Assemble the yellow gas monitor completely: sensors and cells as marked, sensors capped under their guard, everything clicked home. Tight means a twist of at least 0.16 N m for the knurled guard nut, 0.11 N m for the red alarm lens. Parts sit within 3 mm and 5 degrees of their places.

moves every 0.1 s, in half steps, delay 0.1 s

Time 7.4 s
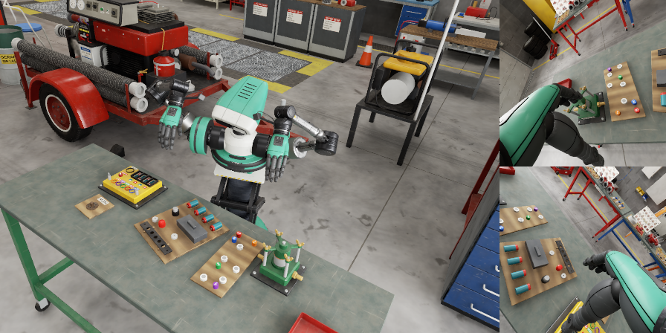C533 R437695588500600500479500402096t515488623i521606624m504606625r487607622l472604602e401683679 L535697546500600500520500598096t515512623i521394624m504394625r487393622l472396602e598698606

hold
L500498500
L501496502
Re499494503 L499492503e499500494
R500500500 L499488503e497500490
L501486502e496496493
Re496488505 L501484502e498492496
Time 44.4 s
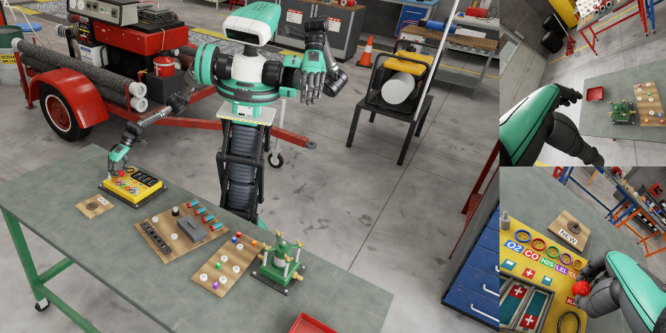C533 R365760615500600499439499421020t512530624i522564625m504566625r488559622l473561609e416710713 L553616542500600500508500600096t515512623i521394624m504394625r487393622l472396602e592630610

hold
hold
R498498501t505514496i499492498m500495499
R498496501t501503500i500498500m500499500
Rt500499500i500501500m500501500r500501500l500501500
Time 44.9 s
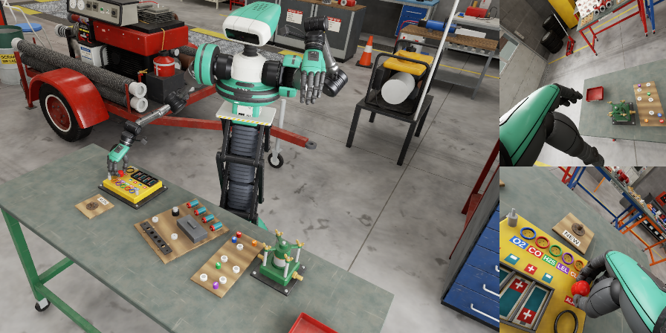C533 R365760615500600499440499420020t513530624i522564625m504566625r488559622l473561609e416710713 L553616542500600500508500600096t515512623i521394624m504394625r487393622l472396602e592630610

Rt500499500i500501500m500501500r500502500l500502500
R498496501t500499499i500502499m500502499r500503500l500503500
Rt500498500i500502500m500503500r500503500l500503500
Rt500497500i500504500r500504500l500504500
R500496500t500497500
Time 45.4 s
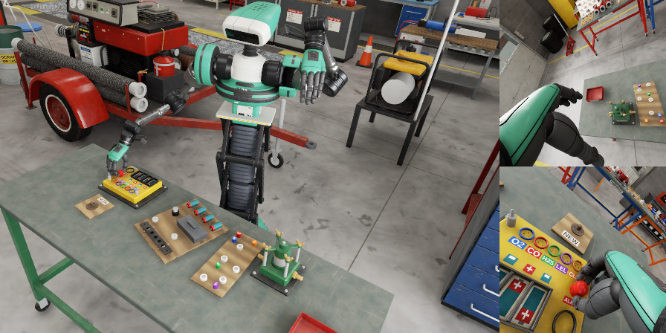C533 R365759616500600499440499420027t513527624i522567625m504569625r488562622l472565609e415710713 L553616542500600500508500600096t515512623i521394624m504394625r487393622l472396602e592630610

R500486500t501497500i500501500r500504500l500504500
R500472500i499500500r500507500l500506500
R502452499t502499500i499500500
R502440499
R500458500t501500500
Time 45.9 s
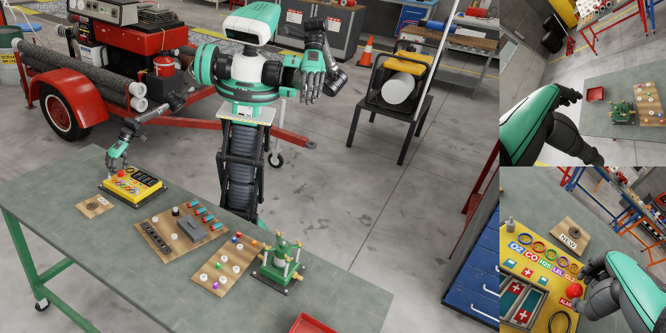C533 R365752615499600499440499420031t514524624i521569625m504570625r488570622l472572609e414709714 L553616542500600500508500600096t515512623i521394624m504394625r487393622l472396602e592630610

R500484500
hold
hold
hold
B504504500
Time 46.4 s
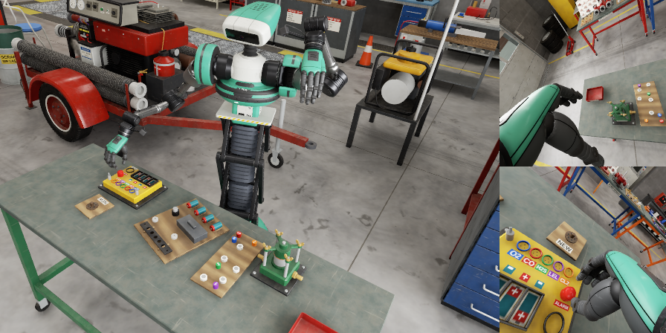C533 R365748615500600499440499420031t515523624i521569625m504570625r488571622l472572609e413708713 L553616542500600500508500600096t515512623i521394624m504394625r487393622l472396602e592630610

B510512500
B517521500
B523529500
B529536501
B534542501
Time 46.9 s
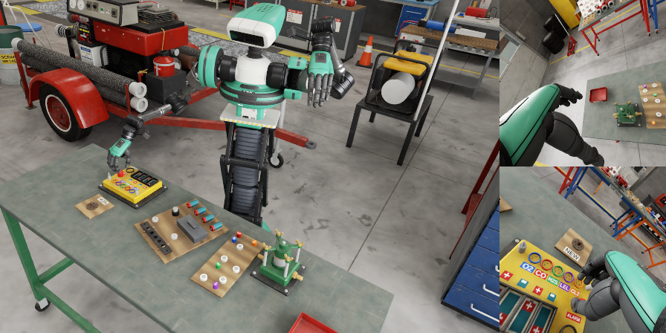C533 R374748604500600499440499420031t515523624i521569625m504570625r488571622l472572609e423708701 L562616531500600500508500600096t515512623i521394624m504394625r487393622l472396602e602630598

B537546500
B539549500
B540550500
B540550500
B539548500
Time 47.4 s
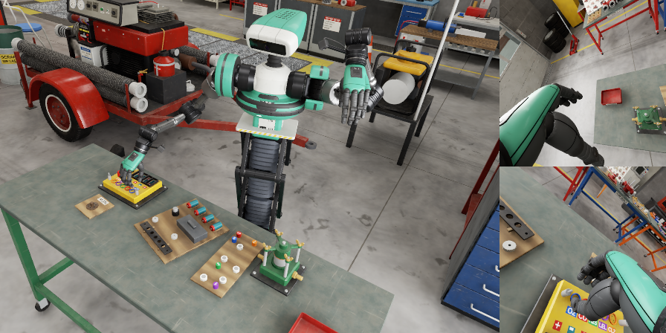C533 R396748578500600499440499420031t515523624i521569625m504570625r488571622l472572609e444708676 L584616505500600500508500600096t515512623i521394624m504394625r487393622l472396602e623630573

B536545501
B532540501
R497500504500500500500 B527534500
B522527500
B515519500
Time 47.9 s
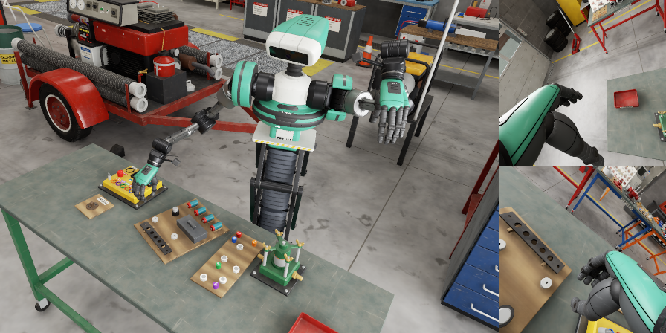C533 R413748557499600500440499420031t515523624i521569625m504570625r488571622l472572609e460708655 L601617484499600501508499600096t515512623i521394624m504394625r487393622l472396602e639630553

B508510500
hold
hold
hold
hold
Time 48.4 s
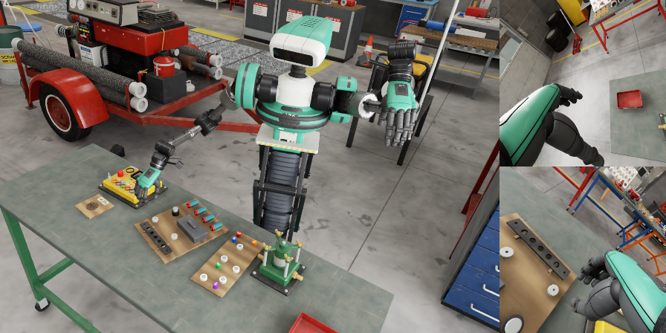C533 R414748555500600499440499420031t515523624i521569625m504570625r488571622l472572609e462708653 L602616483500600500508500600096t515512623i521394624m504394625r487393622l472396602e641630550

hold
hold
hold
hold
hold
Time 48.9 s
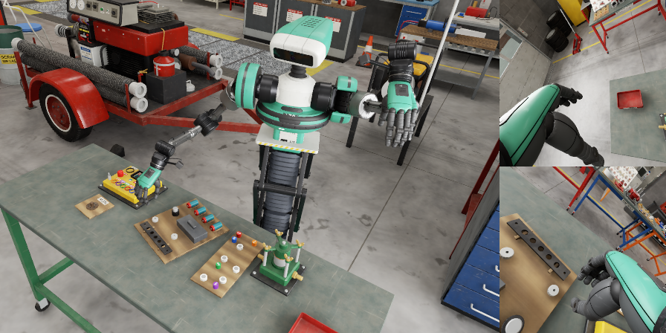C533 R415748555499600500440499420031t515523624i521569625m504570625r488571622l472572609e462708653 L603616482500600500508500600096t515512623i521394624m504394625r487393622l472396602e642630550

hold
Rt500499501i500502501
Rt500492502i501511502m500506501r500494497l500499500
Rt500479502i501523502m500518502r501478485l503486495
Rt500470499i502531499m501529501r502472467l506471481
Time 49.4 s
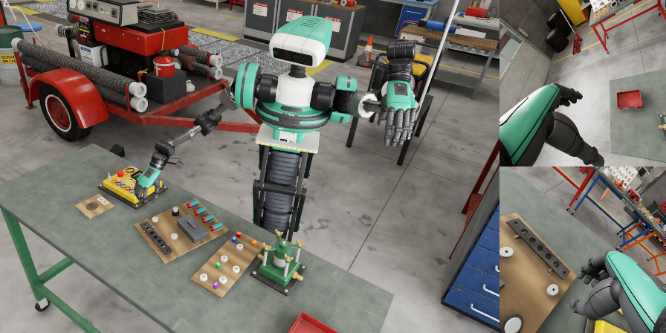C533 R415748555499600500440499420048t514515626i522581628m504576627r488563618l473569609e462708653 L603616482500600500508500600096t515512623i521394624m504394625r487393622l472396602e641630550

Rt501472497m502530499r502476453l506469463
Ri501514497r502490460l504482458
Rr501498480l501494472
hold
Rr500500498
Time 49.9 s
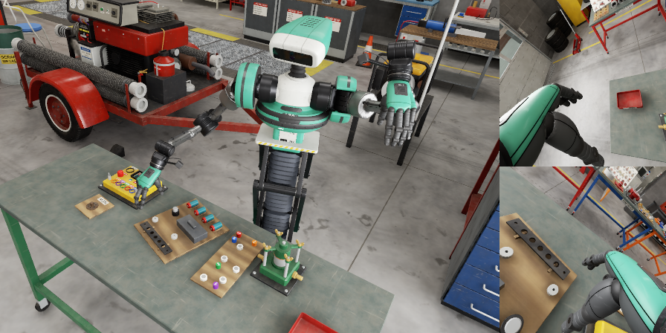C533 R415748555499600499440499420096t515488623i523604625m506606626r490539569l479538563e462708653 L603616482500600500508500600096t515512623i521394624m504394625r487393622l472396602e641630550

R508500498t500505501i500494500m500495499r500501497l500501496
R519502494t500511502i500489501m500489500l500501497
R537502489t500516501i501488500m500489500
R557504483t500513500i501489500m500488500
R574506476500498500500t500510500i500489500m500488500
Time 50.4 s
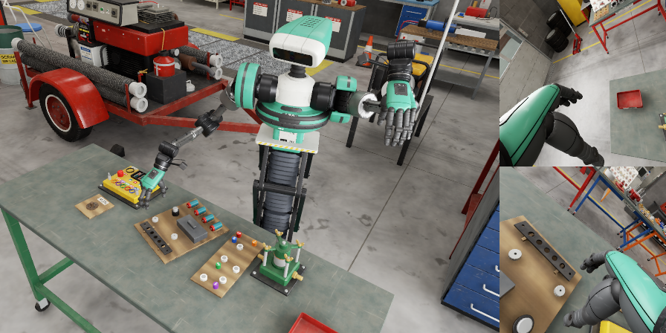C533 R422749553499600499440499420075t516503625i524591625m506594625r490540566l479539560e465710653 L602616482500600500508500600096t515512623i521394624m504394625r487393622l472396602e641630550

R590508472t499510500i500488500m500488500
R599510469t499514500i500489500m500488500
R603510467500498500500i500489500m500488500
R604510469t500510500i500495500m500489500
R602510470t500502500i500494500m500495500
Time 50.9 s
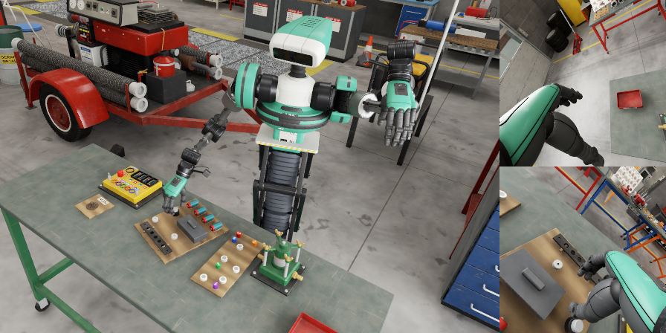C533 R448752545499600500442499419041t515519625i524574626m506575625r490540566l479539560e474716649 L603616482500600500508500600096t515512623i521394624m504394625r487393622l472396602e641630550

R601508468t500502500m500496500
R601510468499498498500i500498500
R601510468t501509498i499496499m500495498r500500499l500500498
R602512470500498500500t500501500i500499500m500499500r499500500l500500499
R602512470500498500500t501508499i500495499m500496499r500500499
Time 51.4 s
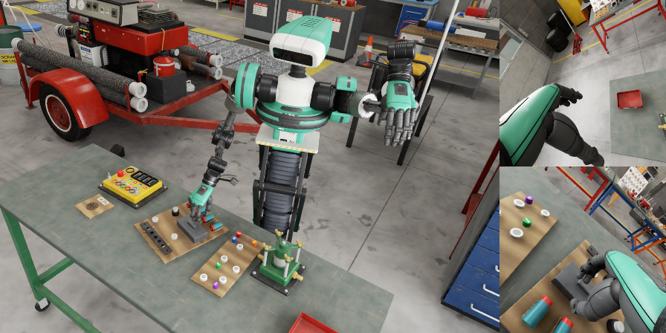C533 R472754538500600499442499418031t515524624i523570625m506570625r490540565l479539559e483720644 L603616482500600500508500600096t515512623i521394624m504394625r487393622l472396602e641630550

R602512470t500498501i500501500m500502501r500500501l500500501e537510467
R601512468500498500500e515504460
R601514468e500500454
R601516468499498498500e492496447
R602518470e499494444
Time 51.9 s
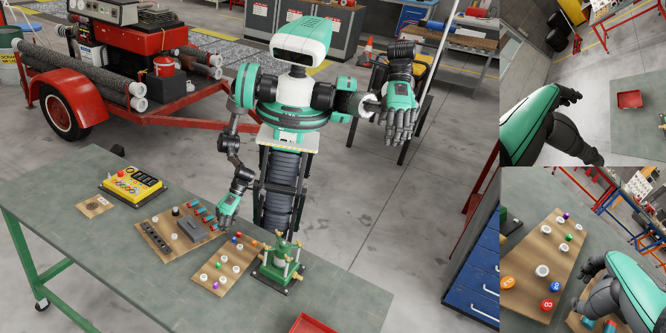C533 R500758530499600499443499418033t515523625i523570625m506571625r490540566l478539560e491722634 L603616482500600500508500600096t515512623i521394624m504394625r487393622l472396602e641630550

R594516472500498500500e504492444
R582516476e502490444
R561518483e496490454
R541518487501498497500e493490465
R521512493e491492480
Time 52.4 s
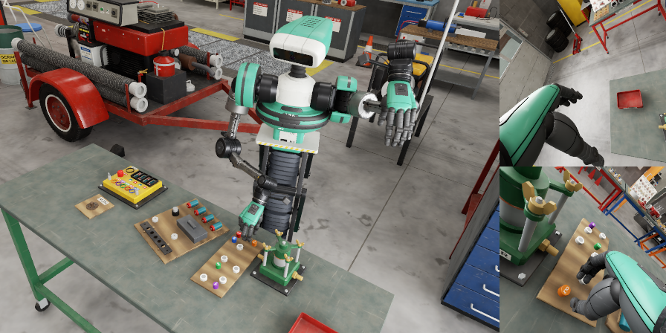C533 R522763523499600499444499417033t515523625i523570625m506571625r490540566l478539560e491720617 L603616482500600500508500600096t515512623i521394624m504394625r487393622l472396602e641630550

Re493496492
hold
R500500500
hold
hold
hold
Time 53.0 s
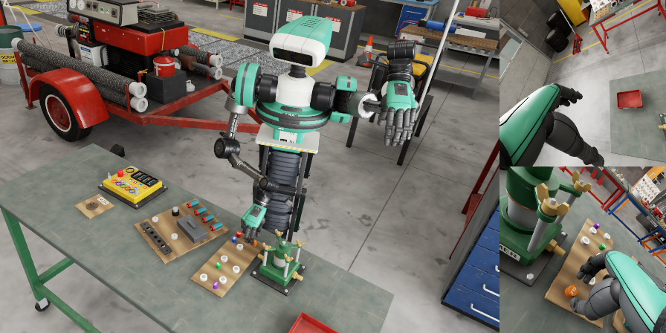C533 R523764523500600500445499417033t515523625i523570625m506571625r490540566l478539560e490719616 L603616482500600500508500600096t515512623i521394624m504394625r487393622l472396602e641630550

hold
Re516506509
Re533510519
Re533510519
hold
hold
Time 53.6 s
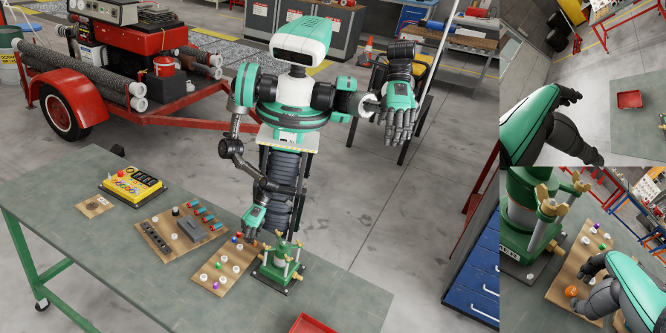C533 R523764523500600500445500417033t515523625i523570625m506571625r490540566l478539560e495721619 L603616482500600500508500600096t515512623i521394624m504394625r487393622l472396602e641629550

hold
R500500500
R503506501
R505512502498500501500e493498495
R504518503e487496493
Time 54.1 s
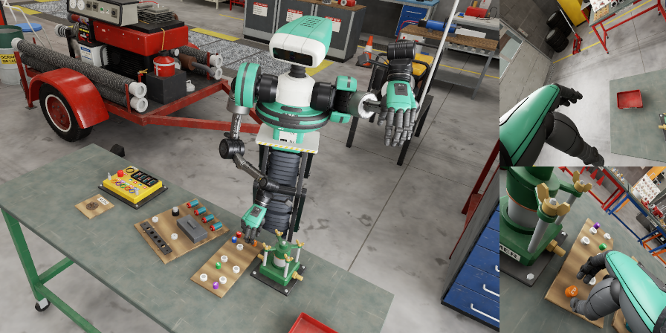C533 R523765523500600499445499417033t515523625i523570625m506571625r490540566l478539560e495721619 L603616482500600500508500600096t515512623i521394624m504394625r487393622l472396602e641630550

R501520502t500504500i500499500m500497500e486496491
R500518500t500509500i500493500m500492500e488496491
R500512500t500512500i500489500m500488500e488496491
R500506500t500505500i500490500m500495500e488496491
Rt500505500i500496500m500495500e488496491
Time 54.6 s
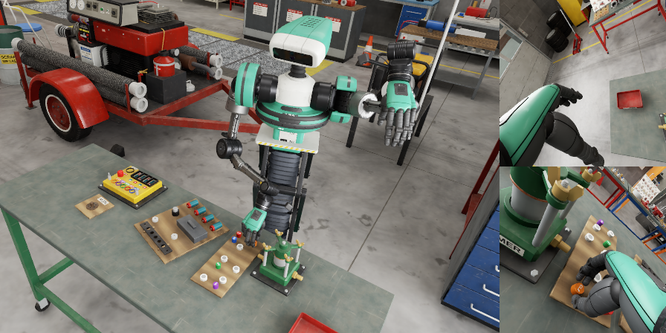C533 R523769523499600499445499417016t515532625i523563625m506562626r490540566l478539560e491720617 L603616482500600500508500600096t515512623i521394624m504394625r487393622l472396602e641630550

Rt500504498i500500499m500498499
Rt501512497i499497499m500495498r500500497l501500498
Rt502514495i499495498m500494497
Ri499494498l501501497
R498498501i499493498m500493497r500500497l501500497
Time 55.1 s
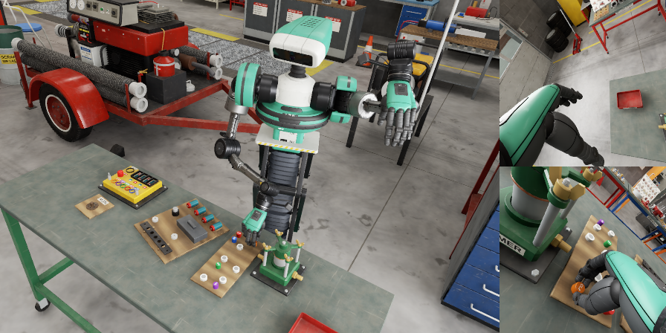C533 R523769523499600499445499417013t515534624i523562625m506561625r490540564l479539558e490719617 L603616482500600500508500600096t515512623i521394624m504394625r487393622l472396602e641630550

R495488503
R488478507r500500497l500500498
R468472517r500500497l500500498
R445470529
R422472540r500500497l500501498
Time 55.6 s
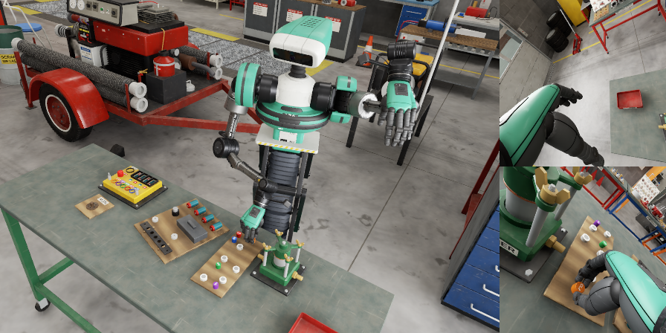C533 R519765525499600499445499417013t515534624i524562625m507561625r491540560l479540554e485719621 L603616482500600500508500600096t515512623i521394624m504394625r487393622l472396602e641630550

R409474547t501513496i499493498l500501498e428484552
R403476548t502515495i499492497m499492497r499501498e423476555
R403478548t502517494i499491497l500501498e427468558
R404480550m499491496e430462560
R404482550t502518494r500501499e431454562
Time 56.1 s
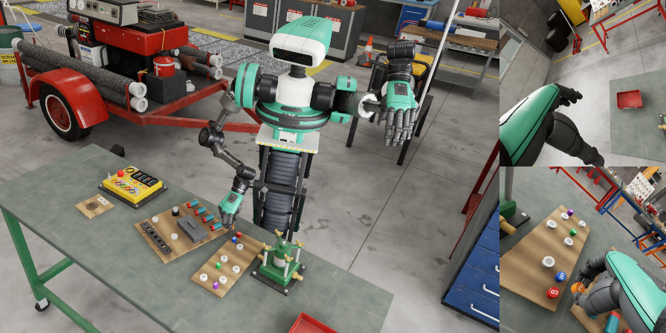C533 R497759536499600499445498417012t515534624i524561625m506560625r490541557l479541552e469714633 L602616482500600500508500600096t515512623i521394624m504394625r487393622l472396602e641630550

R402484551e433446561
R401484549e435436560
R401484549t502517494i498491497m500492497r500502499l500501500
R401486551
R401486551501502502500
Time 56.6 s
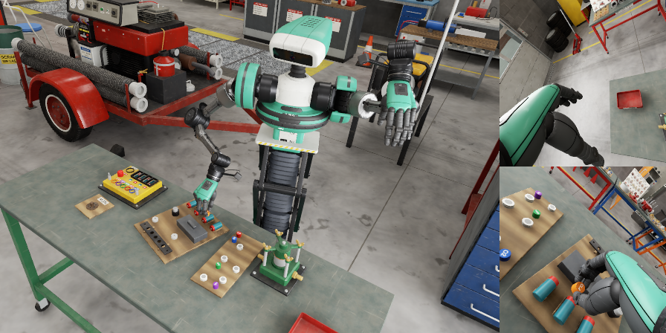C533 R468754551500600498445498416012t515534624i524561625m506560625r490542556l478542551e447694653 L603616482500600500508500600096t515512623i521394624m504394625r487393622l472396602e642630550

R402486551
R402488551
R404488550
R403488548e511466558
R400490550e537510569
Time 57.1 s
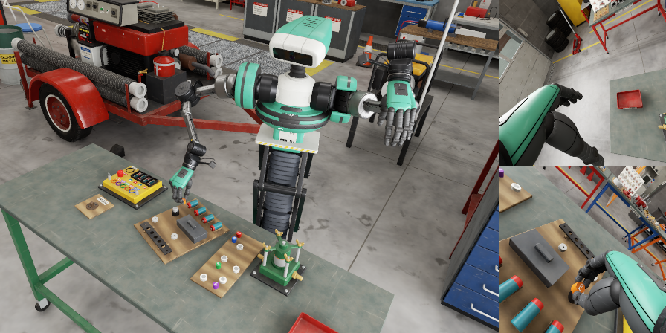C533 R442750563499600499445499417012t515534624i524561625m506560625r490543556l478542551e441673666 L603616482500600500508500600096t515512623i521394624m504394625r487393622l472396602e642630550

R397490553e549530565
R400490554e548534551
R401494553e542534536
R402494551e536536521
R402496551e533538510
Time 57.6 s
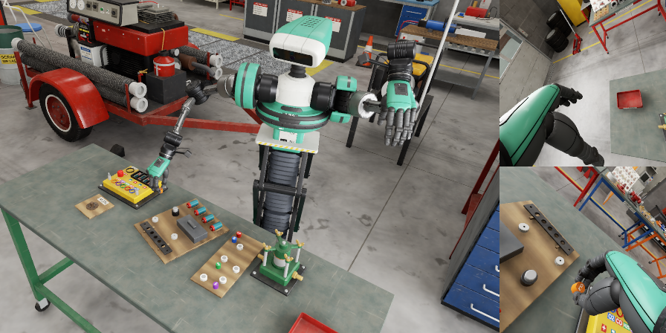C533 R416748577500600499444498417012t515534624i524561625m506560625r490543556l478542551e452681678 L603616483500600500508500600096t515512623i521394624m504394625r487393622l472396602e641630550

R402498551e518526499
R402500551e497504495
R402500551
R402502551
R402504551
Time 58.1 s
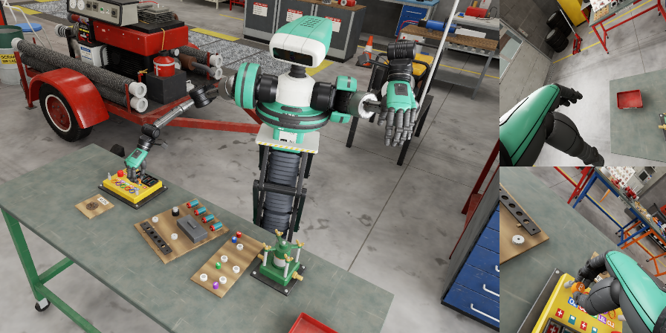C533 R389748590500600499445499417012t515534624i524561625m506560625r490543556l478542551e452683676 L603616482500600500508500600096t515512623i521394624m504394625r487393622l472396602e641630550

R404510550
R408514548
R421522543
R435528535
R458530523
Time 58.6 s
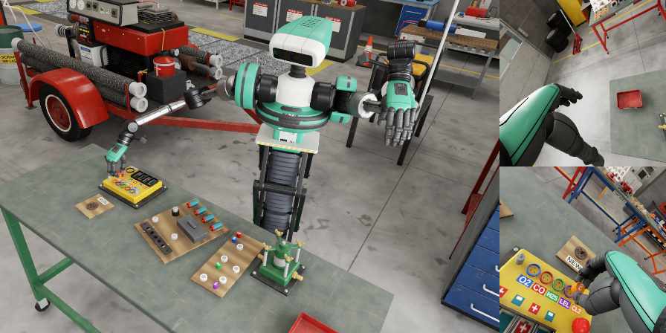C533 R365752602500600498445498417012t515534624i524561625m506560625r490543556l478542551e446684665 L603616482500600500508500600096t515512623i521394624m504394625r487393622l472396602e641630550

R479526511
R494516506
hold
hold
hold
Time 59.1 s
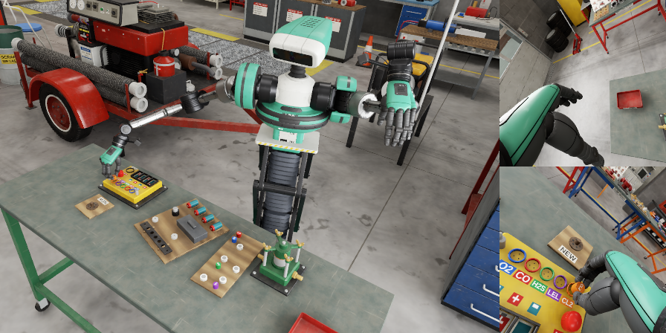C533 R361756604499600499445498417012t515534624i524561625m506560625r490543556l478542551e445685662 L603616482500600500508500600096t515512623i521394624m504394625r487393622l472396602e641630550

R499506498
R498512496
R498514496
R499512498
R500512500
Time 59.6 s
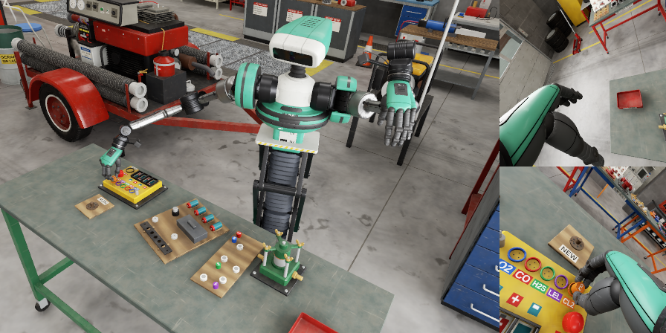C533 R360759603499600499444498417012t515534624i524561625m506560625r490543556l478542551e445687660 L603616482500600500508500600096t515512623i521394624m504394625r487393622l472396602e641630550

R500514500
R502510499
hold
hold
R501504502501500497500t502513496i499493498m500494498
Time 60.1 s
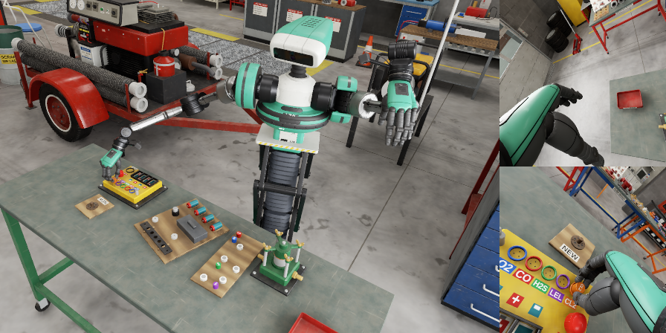C533 R360760603498600498444498417012t515534624i524561625m506559625r490543556l478542551e445687659 L603616483500600500508500600096t515512623i521394624m504394625r487393622l472396602e641630550

R501500502t501505499i500498499m500498499
Rt500499500i500501500m500501500
R500500500t500499500i500501500
Rt500498500i500502500m500502500
Rt500498500i500502500m500503500
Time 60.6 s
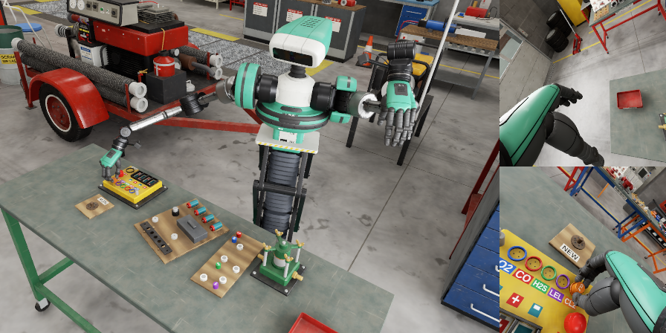C533 R360760603499600499444498417015t515532624i524563625m506561625r490543556l478542551e445687659 L603616482500600500508500600096t515512623i521394624m504394625r487393622l472396602e641630550

R500498500t500495500i500505500m500507500r500499501l500499501
R500496500r500499502l500500503
R500488500r500498506l500499504
R500482500t500498500r500499504l501498506
R495480496r500497504
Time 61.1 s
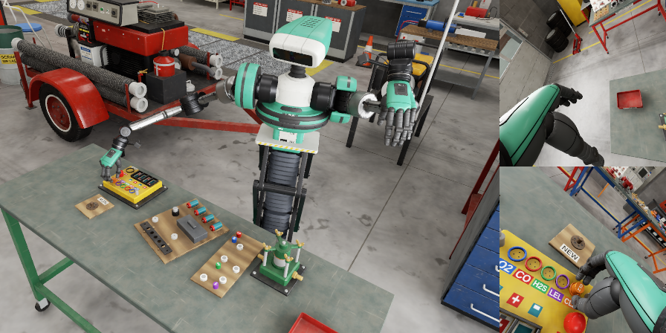C533 R360759603499600499444499417026t515527624i524567625m506568625r490542558l478542553e445687660 L603616482500600500508500600096t515512623i521394624m504394625r487393622l472396602e641630550

R491484487r500499505l500499502
R488494477l500500502
R484502475
R488508482
R496512493r500500501
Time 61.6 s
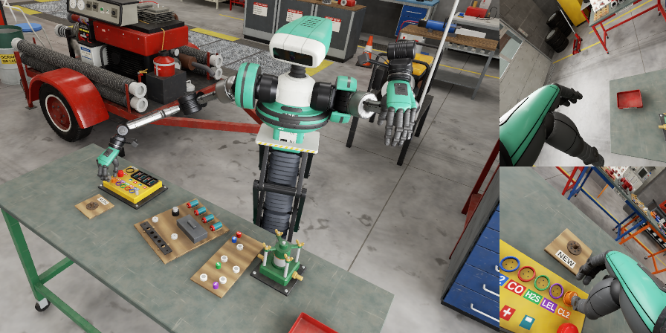C533 R357756599499600499444498417027t515526624i524568625m506568625r490540565l478540559e442685654 L603616482500600500508500600096t515512623i521394624m504394625r487393622l472396602e641630550

R503518501l501499501
R504526503
R502532504
R502536504
R502536504
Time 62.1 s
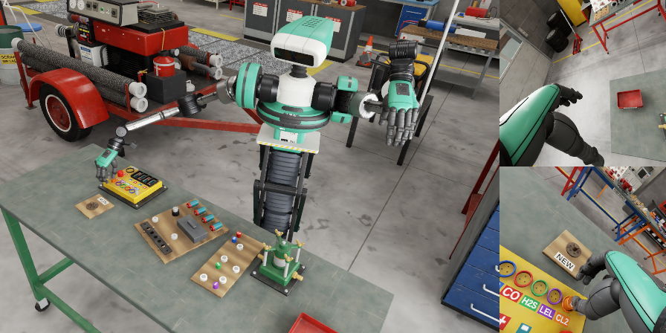C533 R357756598499600499444498417027t515526624i524568625m506568625r490540566l479539560e442686652 L604616483499600500508500600096t515512623i521394624m504394625r487393622l472396602e641630550

hold
Rt502500501
hold
R501532506t503501501
R501522506
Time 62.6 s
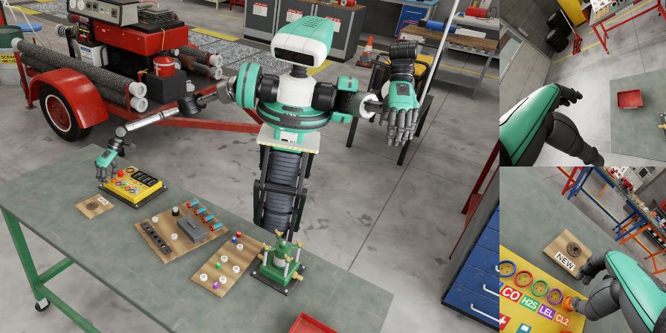C533 R357757598499600499444499417027t514526624i524568625m506568625r490540566l479539560e442686651 L604616483499600500508500600096t515512623i521394624m504394625r487393622l472396602e641630550

R502508504t503497501i500503500m500503500e502496517
R503494501t503495501
R507482496498498501500t503494501
R525474480498496501500t500497500
R548472463498492501500t498500500
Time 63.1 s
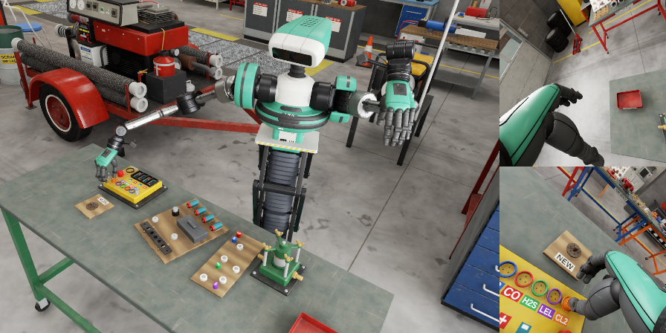C533 R359754596500600499446499416034t517522625i524571625m506571625r490540566l479539560e442683657 L602616482500600500508500600096t515512623i521394624m504394625r487393622l472396602e641630550

R567480448498490501500
R577488436500488500500
R583494430500486500500
R583496430500486500500e499492512
R583498430499486498500
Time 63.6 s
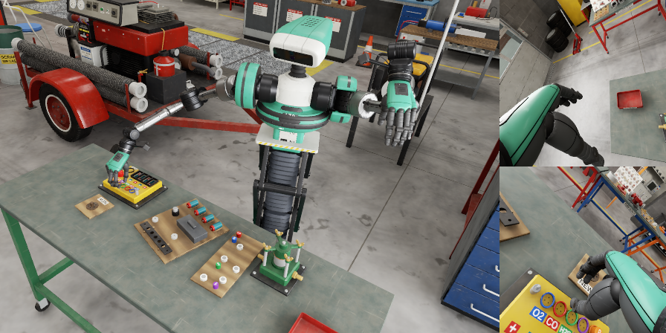C533 R380751580498600499455499411033t515523625i524571625m506571625r490540566l479539560e444682664 L603616482500600500508500600096t515512623i521394624m504394625r487393622l472396602e642630550

R583498430499486498500
R585498429500486500500
R586498431500486500500
R583500430499486498500
R583502430499486498500
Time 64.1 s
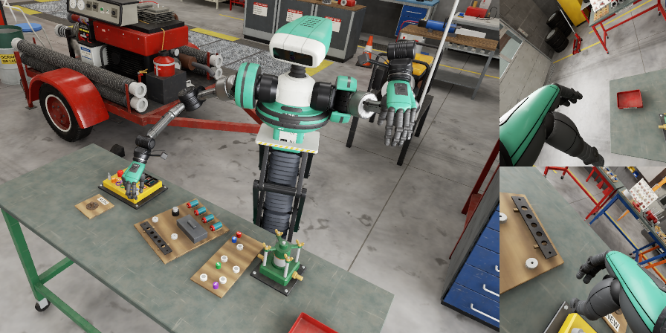C533 R403751562499600499467499406033t515523625i524571625m506571625r490540566l479539560e442682661 L603616482500600500508500600096t515512623i521394624m504394625r487393622l472396602e641630550

R583504430500486500500
R583504430500484500500
R585504429499486498500
R586504431497486499500
R586504431498486501500
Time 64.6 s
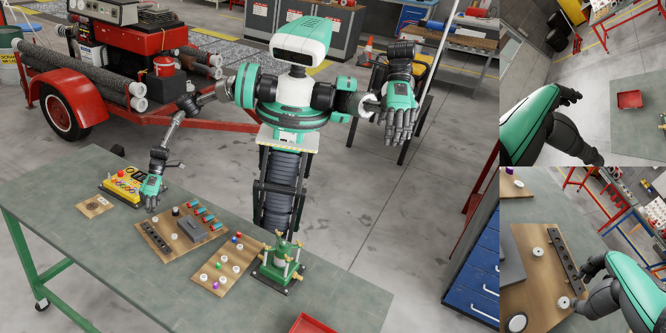C533 R425752544499600499480499402033t515523625i524571625m506571625r490540566l479539560e442687650 L603616482500600500508500600096t515512623i521394624m504394625r487393622l472396602e641630550

R586504431500486500500
R585506429499486498500
R583508430499486498500
R584508432500486500500
R584508432500486500500
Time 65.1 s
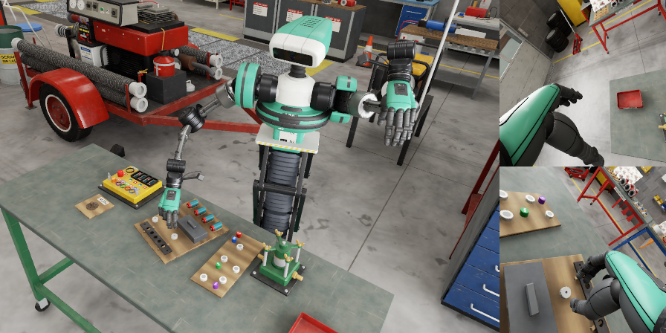C533 R447754525499600500493500400033t515523625i524571625m506571625r490540566l479539560e449698634 L603616482500600500508500600096t515512623i521394624m504394625r487393622l472396602e641630550

R584508432498486501500
R584510432498486501500
R584510432500486500500
R584512432499486498500
R584514432497486499500
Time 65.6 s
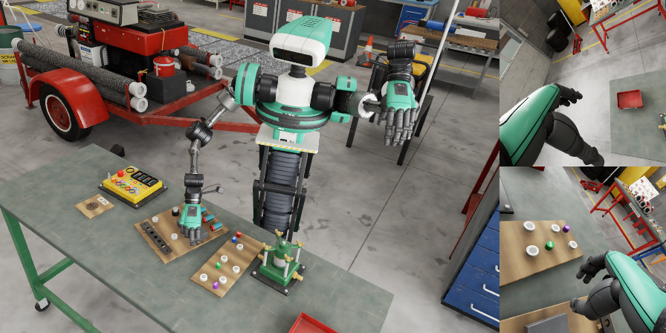C533 R468756509499600500504500400033t515523625i524571625m506571625r490540566l479539560e458704619 L603616482500600500508500600096t515512623i521394624m504394625r487393622l472396602e641630550

R583516435498488501500
R572518443500488500500
R558520453500490500500
R541520466498494501500
R524518480498496501500
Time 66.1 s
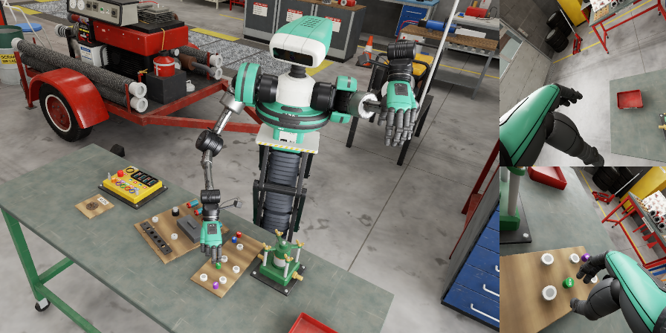C533 R488762493499600499515500401033t515523625i524571625m506571625r490540566l479539560e473705600 L603616482500600500508500600096t515512623i521394624m504394625r487393622l472396602e641630550

R510510493
hold
hold
R498500501
hold
R500506500
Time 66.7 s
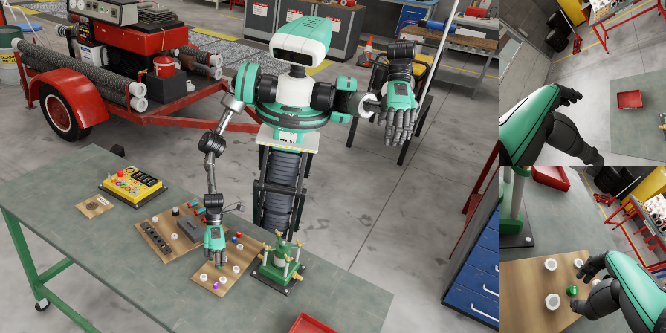C533 R489763492499600499516499401033t515523625i524571625m506571625r490540566l479539560e474705599 L603616482500600500508500600096t515512623i521394624m504394625r487393622l472396602e641630550

R500514500
R500520500
R498522501t500504499i500499500m500497500
R500518500t500510499i500493500m500492500
R501512502t500512500i500489501m500488500
